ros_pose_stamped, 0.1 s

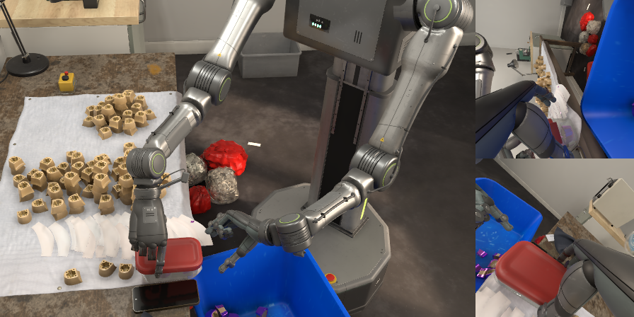R 826 -61 823, 1 -9 -100, 66 75 -6, 64, tips 17 0 148, 18 110 149, 8 53 75, -12 51 66, -26 50 61. L 700 39 809, 59 -47 -65, 59 80 -3, 105, tips 18 6 148, 28 -117 149, 8 -118 149, -12 -48 79, -26 -47 71. Camera 1425 634 1915, -61 -46 -65, -62 78 3
right_pose: {position: {x: 0.8261, y: -0.0610, z: 0.8234}, orientation: {x: 0.353, y: 0.935, z: -0.039, w: 0.022}}
right_gripper: {position: 0.0637}
right_thumb: {thumb_x: 0.0174, thumb_y: 0.0002, thumb_z: 0.1482}
right_index: {index_x: 0.0177, index_y: 0.1101, index_z: 0.1492}
right_middle: {middle_x: 0.0078, middle_y: 0.0533, middle_z: 0.0751}
right_ring: {ring_x: -0.0120, ring_y: 0.0509, ring_z: 0.0663}
right_little: {little_x: -0.0263, little_y: 0.0500, little_z: 0.0606}
left_pose: {position: {x: 0.6995, y: 0.0392, z: 0.8087}, orientation: {x: 0.278, y: 0.866, z: -0.145, w: 0.389}}
left_gripper: {position: 0.1055}
left_thumb: {thumb_x: 0.0179, thumb_y: 0.0057, thumb_z: 0.1481}
left_index: {index_x: 0.0279, index_y: -0.1175, index_z: 0.1492}
left_middle: {middle_x: 0.0075, middle_y: -0.1176, middle_z: 0.1492}
left_ring: {ring_x: -0.0117, ring_y: -0.0481, ring_z: 0.0787}
left_little: {little_x: -0.0257, little_y: -0.0468, little_z: 0.0714}

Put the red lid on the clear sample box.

right_pose: {position: {x: 0.8252, y: -0.0629, z: 0.8167}, orientation: {x: 0.353, y: 0.935, z: -0.031, w: 0.007}}
right_gripper: {position: 0.0484}
right_thumb: {thumb_x: 0.0176, thumb_y: 0.0141, thumb_z: 0.1493}
right_index: {index_x: 0.0188, index_y: 0.0958, index_z: 0.1502}
right_middle: {middle_x: 0.0078, middle_y: 0.0528, middle_z: 0.0754}
right_ring: {ring_x: -0.0122, ring_y: 0.0508, ring_z: 0.0662}
right_little: {little_x: -0.0256, little_y: 0.0495, little_z: 0.0608}
left_pose: {position: {x: 0.6995, y: 0.0392, z: 0.8089}, orientation: {x: 0.279, y: 0.866, z: -0.145, w: 0.389}}
left_gripper: {position: 0.1057}
left_thumb: {thumb_x: 0.0180, thumb_y: 0.0060, thumb_z: 0.1480}
left_index: {index_x: 0.0279, index_y: -0.1175, index_z: 0.1494}
left_middle: {middle_x: 0.0075, middle_y: -0.1177, middle_z: 0.1492}
left_ring: {ring_x: -0.0118, ring_y: -0.0482, ring_z: 0.0785}
left_little: {little_x: -0.0254, little_y: -0.0463, little_z: 0.0711}
